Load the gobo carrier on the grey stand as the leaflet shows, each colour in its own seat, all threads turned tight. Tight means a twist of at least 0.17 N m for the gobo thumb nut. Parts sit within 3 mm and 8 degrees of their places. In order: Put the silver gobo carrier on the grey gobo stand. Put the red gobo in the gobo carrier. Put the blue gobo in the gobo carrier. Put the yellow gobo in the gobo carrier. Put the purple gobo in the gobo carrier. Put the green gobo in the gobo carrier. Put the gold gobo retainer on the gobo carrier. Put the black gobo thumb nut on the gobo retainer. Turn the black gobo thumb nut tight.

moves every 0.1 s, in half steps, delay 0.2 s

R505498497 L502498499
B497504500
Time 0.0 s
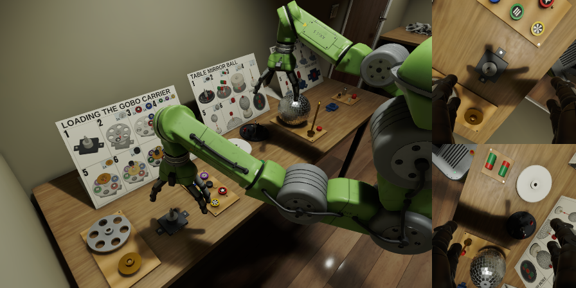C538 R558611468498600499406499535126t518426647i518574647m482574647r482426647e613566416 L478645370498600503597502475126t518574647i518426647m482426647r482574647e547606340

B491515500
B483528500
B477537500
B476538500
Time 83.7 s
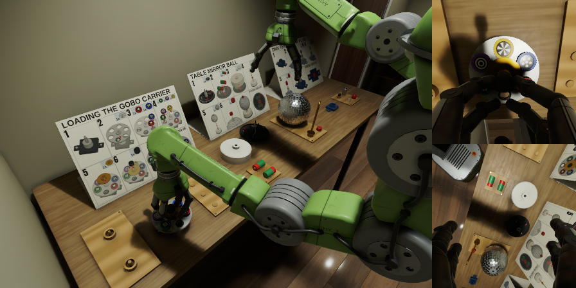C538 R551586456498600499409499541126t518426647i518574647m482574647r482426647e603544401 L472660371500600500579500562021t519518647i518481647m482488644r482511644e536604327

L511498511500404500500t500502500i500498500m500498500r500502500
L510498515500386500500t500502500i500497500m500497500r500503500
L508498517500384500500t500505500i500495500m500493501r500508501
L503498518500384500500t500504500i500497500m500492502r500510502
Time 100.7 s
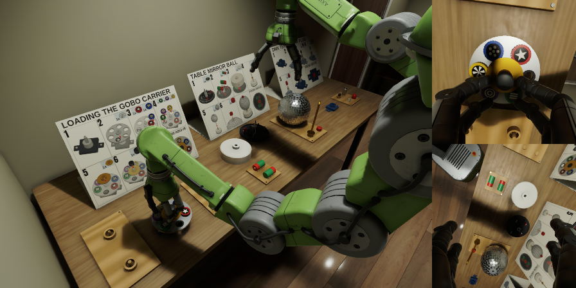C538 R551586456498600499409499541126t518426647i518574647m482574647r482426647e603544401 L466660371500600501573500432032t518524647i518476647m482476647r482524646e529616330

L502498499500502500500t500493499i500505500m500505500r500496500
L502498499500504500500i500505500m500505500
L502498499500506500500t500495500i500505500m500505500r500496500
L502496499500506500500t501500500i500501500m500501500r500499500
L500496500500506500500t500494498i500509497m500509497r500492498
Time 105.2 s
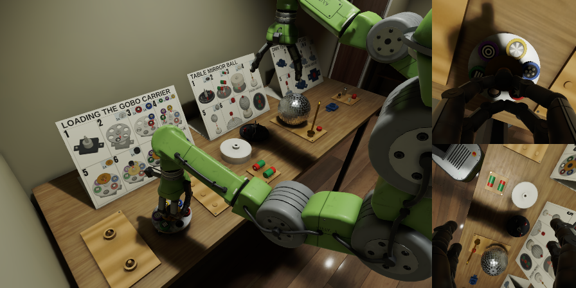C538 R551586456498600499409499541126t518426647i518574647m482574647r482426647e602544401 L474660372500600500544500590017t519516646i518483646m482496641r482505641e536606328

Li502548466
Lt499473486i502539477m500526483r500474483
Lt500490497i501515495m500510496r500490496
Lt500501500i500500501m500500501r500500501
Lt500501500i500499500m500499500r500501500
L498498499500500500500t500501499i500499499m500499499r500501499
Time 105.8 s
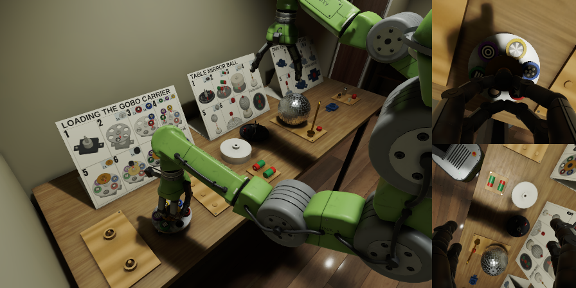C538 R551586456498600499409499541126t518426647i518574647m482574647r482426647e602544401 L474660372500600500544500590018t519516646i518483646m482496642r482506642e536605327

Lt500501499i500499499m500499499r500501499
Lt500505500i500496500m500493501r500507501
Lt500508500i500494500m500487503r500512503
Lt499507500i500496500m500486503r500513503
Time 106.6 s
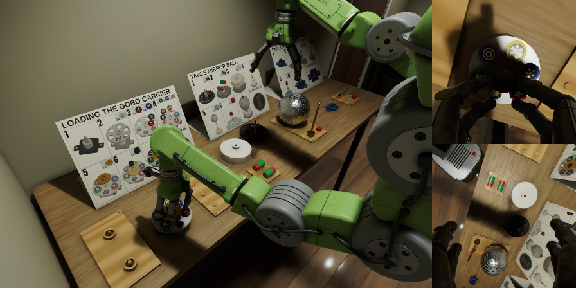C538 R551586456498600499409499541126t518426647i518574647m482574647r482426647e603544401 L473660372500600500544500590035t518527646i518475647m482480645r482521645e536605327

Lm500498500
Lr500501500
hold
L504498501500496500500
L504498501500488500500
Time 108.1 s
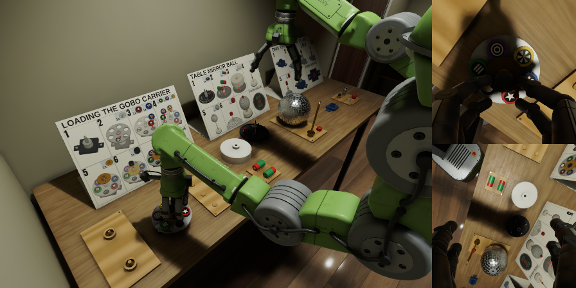C538 R551586456498600499409499541126t518426647i518574647m482574647r482426647e603544401 L474660374500600500511500599032t518524646i518476647m482475646r482524646e536606328

Lt500496500i500505500m500504500r500495500
Lt500496500i500501500m500504500r500495500
Lt500501500m500504500r500495500
Lm500504500r500495500
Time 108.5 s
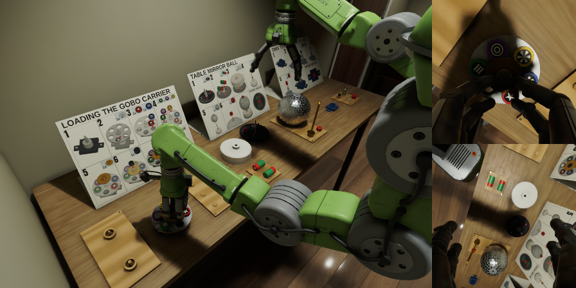C538 R551586456498600499409499541126t518426647i518574647m482574647r482426647e603544401 L474660374500600500511500599022t518519646i518481647m482480646r482518647e536606328

Lm500504500r500495500
Lm500504500r500495500
Lm500504500r500495500
Lm500504500r500495500
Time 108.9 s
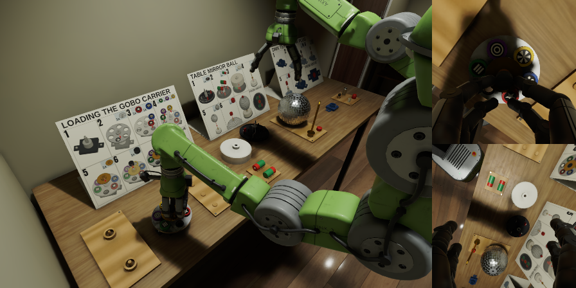C538 R551586456498600499409499541126t518426647i518574647m482574647r482426647e603544401 L474660374500600500511500599024t518520646i518480647m482485646r482512647e536606328

Lm500504500r500495500
Lm500504500r500496500
Lm500504500
Lm500505500
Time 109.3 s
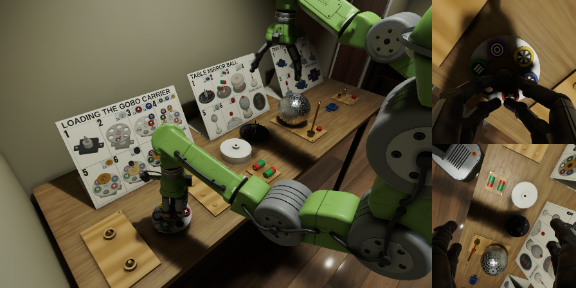C538 R551586456498600499409499541126t518426647i518574647m482574647r482426647e603544401 L474660374500600500511500599024t518520646i518480647m482489646r482507647e536606328

Li500502499m500503500
Lt500487495i500521491m500518490r500480489
Lt500474488i500538479m500534476r500464474
Lt500467481i500548467m500544463r500455460
Li500546468m500542464r500456461
Lt500468481m500543464
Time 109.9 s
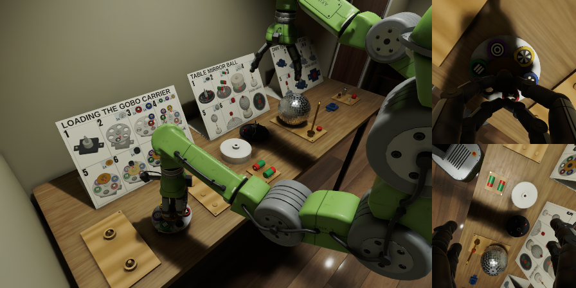C538 R551586456498600499409499541126t518426647i518574647m482574647r482426647e603544401 L474660374500600500511500599018t518517645i518483646m482494645r482504646e536606328

Li500546468r500456462
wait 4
L502494501
hold
hold
L501494496501522502500
L502494494501540502500
L501494496500530500500
hold
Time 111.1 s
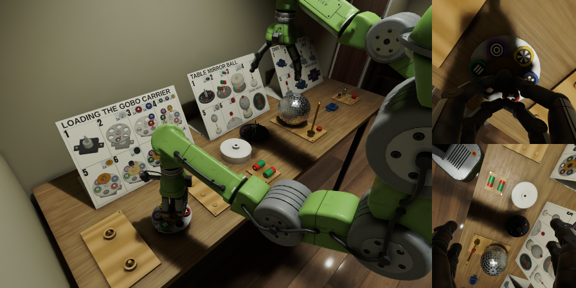C538 R551586456498600499409499541126t518426647i518574647m482574647r482426647e603544401 L474660374500600500517500599017t518516645i518483646m482494645r482503646e536606328

hold
L499494498501520502500
L499494496501534502500
L499494498501526502500
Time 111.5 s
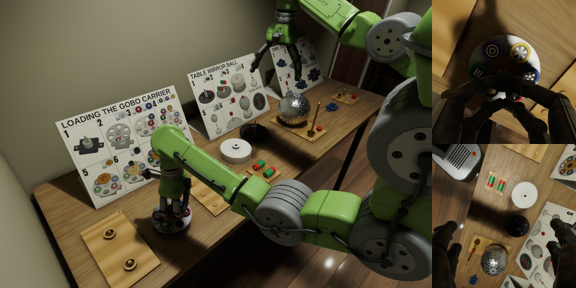C538 R551586456498600499409499541126t518426647i518574647m482574647r482426647e603544401 L474660373501600500529500596017t519517645i518483646m482494645r482503646e536605328

hold
hold
Lt500476488i500538478m500535476r500464474
L498494501t500492497i500514495m500513494r500486493
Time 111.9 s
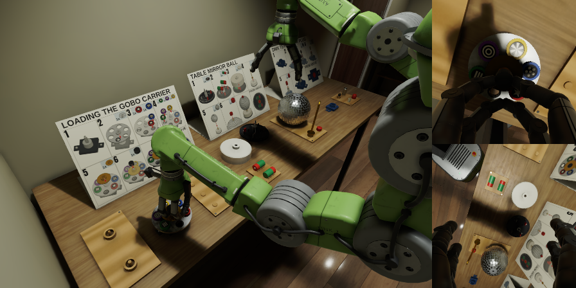C538 R551586456498600499409499541126t518426647i518574647m482574647r482426647e602544401 L474660372500600500543500590017t519516645i518483646m482494645r482503646e536605327

Lt500501500i500500501m500500501r500500501
Lt500501500i500499500m500499500r500501500
L498496501t500501499i500499499m500499499r500501499
L500498500500502500500t500502500i500500499m500499499r500501499
Lt500506500i500496499m500494499r500506499
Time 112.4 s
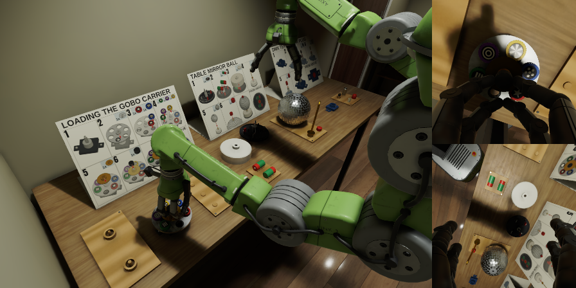C538 R551586456498600499409499541126t518426647i518574647m482574647r482426647e602544401 L473660373500600500544500590022t519518645i518480647m482492647r482506647e536605327

Lt500514501i500489499m500482500r500518500
Lt500518502i500483500m500477501r500526501
Lt500514501m500479501r500524501
Lt500507500i500494500
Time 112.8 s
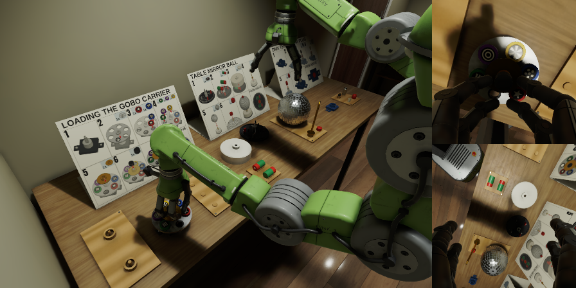C538 R551586456498600499409499541126t518426647i518574647m482574647r482426647e603544401 L473660373500600500544500590038t519528646i518474646m482482646r482516646e536605328

Lt499500500i500499500
L502494499t500497500m500497500
L502474499
L505450497t500499500
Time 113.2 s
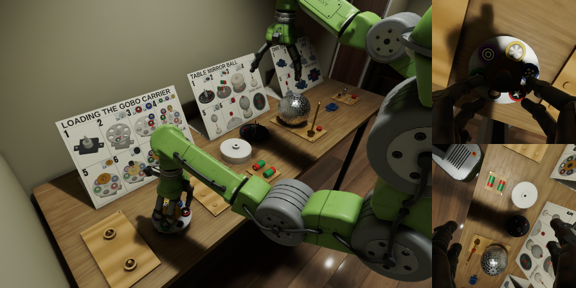C538 R551586456498600499409499541126t518426647i518574647m482574647r482426647e603544401 L473660373500600500544500590057t518537646i518464646m482466646r482535647e536605328

L515422492503500505500
L525406484506500508500
L539414473511500513500
L547434465512500518500
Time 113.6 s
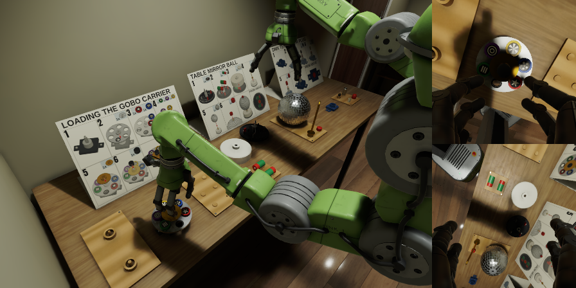C538 R551586456498600499409499541126t518426647i518574647m482574647r482426647e603544401 L475647372497600502544499590055t518535647i518464646m482465646r482535647e537601327

L542462468509500513500
L528484481505500505500
L513496491501500502500
hold
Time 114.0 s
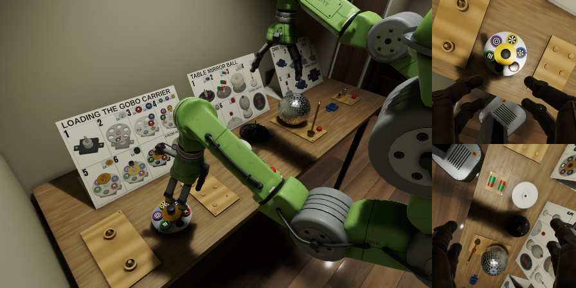C538 R552586456498600499409499541126t518426647i518574647m482574647r482426647e603544401 L483635366486599510545497589055t518535647i518464646m482465646r482535647e549601318

hold
hold
hold
hold
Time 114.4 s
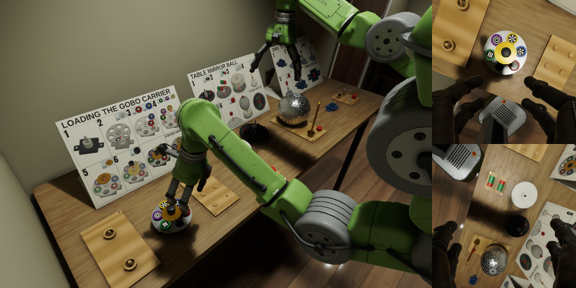C538 R551586456498600499409499541126t518426647i518574647m482574647r482426647e602544401 L483635366486598510545497589055t518535647i518464646m482465646r482535647e551601317

L505498497
L505500497
hold
L502498499
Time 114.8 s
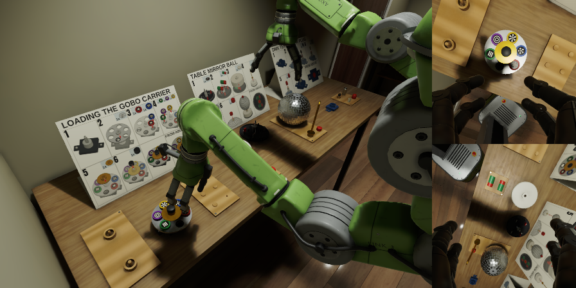C538 R551586456498600499409499541126t518426647i518574647m482574647r482426647e602544401 L484635365486598510545497589055t518535647i518464646m482465646r482535647e551601317

hold
hold
hold
hold
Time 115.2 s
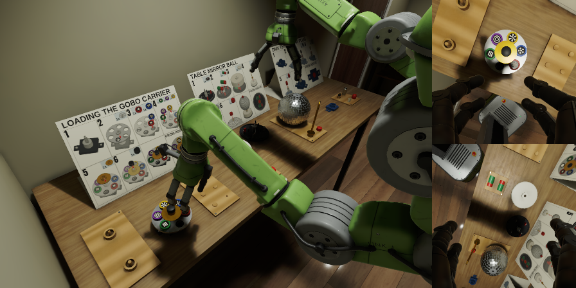C538 R551586456498600499409499541126t518426647i518574647m482574647r482426647e602544401 L484635365486598510545497589055t518535647i518464646m482465646r482535647e551601317

hold
hold
hold
hold
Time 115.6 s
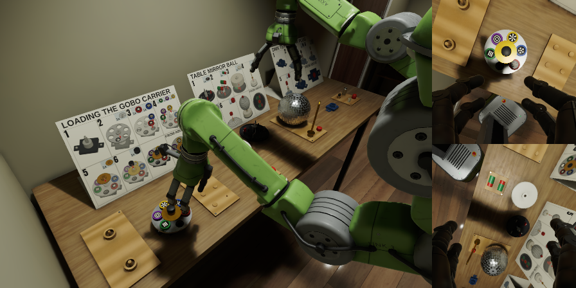C538 R551586456498600499409499541126t518426647i518574647m482574647r482426647e602544401 L484635365486598510545497589055t518535647i518464646m482465646r482535647e551601317

hold
hold
hold
hold
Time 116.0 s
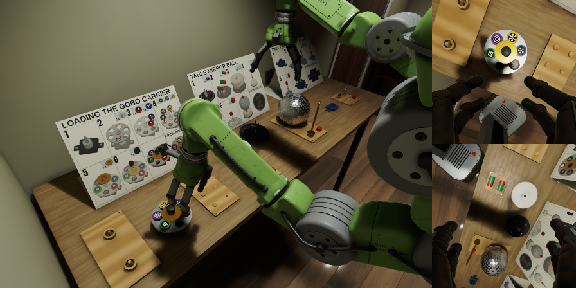C538 R551586456498600499409499541126t518426647i518574647m482574647r482426647e602544401 L484635365486598510545497589055t518535647i518464646m482465646r482535647e551601317

done
